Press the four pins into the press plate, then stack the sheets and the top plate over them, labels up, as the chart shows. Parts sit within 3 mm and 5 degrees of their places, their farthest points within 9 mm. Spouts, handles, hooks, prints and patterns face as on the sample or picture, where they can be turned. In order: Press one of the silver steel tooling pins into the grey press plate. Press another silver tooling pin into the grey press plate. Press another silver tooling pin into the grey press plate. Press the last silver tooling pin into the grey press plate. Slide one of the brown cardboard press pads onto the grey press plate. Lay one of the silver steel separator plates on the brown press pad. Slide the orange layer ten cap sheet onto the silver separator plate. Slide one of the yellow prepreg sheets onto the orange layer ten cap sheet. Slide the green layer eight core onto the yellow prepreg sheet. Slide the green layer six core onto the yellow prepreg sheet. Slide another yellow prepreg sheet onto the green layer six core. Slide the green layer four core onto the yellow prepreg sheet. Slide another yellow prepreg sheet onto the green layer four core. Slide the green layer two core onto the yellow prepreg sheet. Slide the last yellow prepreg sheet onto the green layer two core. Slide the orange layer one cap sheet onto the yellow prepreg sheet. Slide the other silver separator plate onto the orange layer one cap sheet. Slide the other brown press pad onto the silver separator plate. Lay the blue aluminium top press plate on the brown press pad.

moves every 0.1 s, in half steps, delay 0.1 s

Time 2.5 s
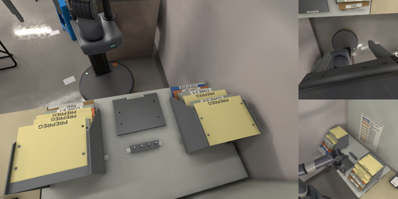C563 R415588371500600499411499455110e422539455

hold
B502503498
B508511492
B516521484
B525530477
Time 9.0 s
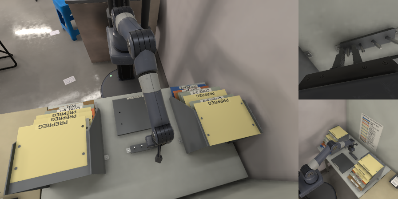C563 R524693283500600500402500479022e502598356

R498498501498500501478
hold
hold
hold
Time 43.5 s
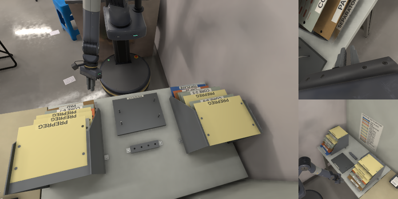C563 R431685356486582444414518548014e451565431

R469504486475516481500
R471504485476514478500
R472504485476514478500
R474502484476512478500
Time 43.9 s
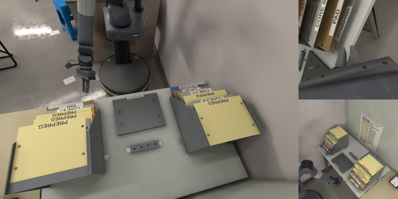C563 R425687352490572431424539552014e444569429

R477500485476512478500
R477500485477510476500
R480500485479508475500
R481500485478508473500
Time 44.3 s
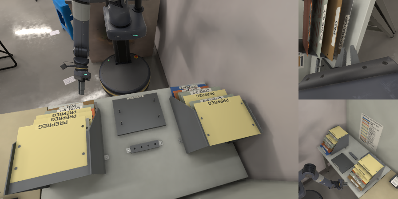C563 R419687348496560420437561549014e437574427

R483498484476506474500
R480500483476504474500
R483498484478504473500
R486496485480502472500
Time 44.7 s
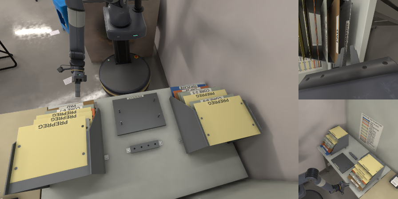C563 R415687345503546411454579539014e429581425

R488496484478500473500
R486496485478498473500
R488494484478496473500
R489494483478492473500
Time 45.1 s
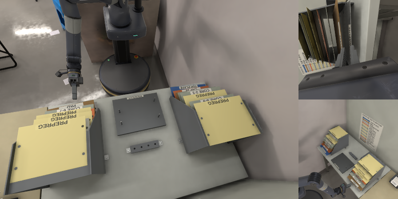C563 R412686341512529405472593525014e423590423

R492494484478490473500
R493494486479490475500
R493494486480488477500
R495494489483490479500
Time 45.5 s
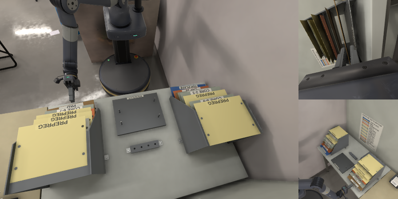C563 R411685337523510403490599508014e417601421

R496494493486492485500
R501494497492494493500
hold
hold
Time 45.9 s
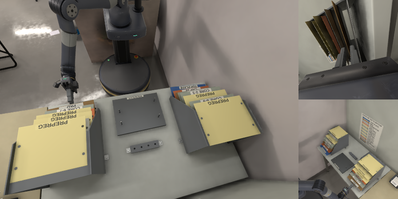C563 R410685336529500404499600500014e414608421

hold
hold
hold
R503500501
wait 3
R506494486
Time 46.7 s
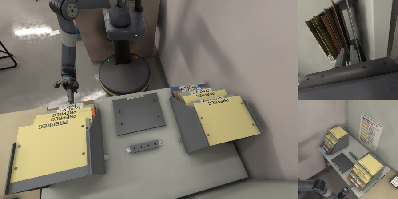C563 R410685335529500404499600500014e414609421

R512490470
R514492464501500497500
R511496468
R506498481500500500500
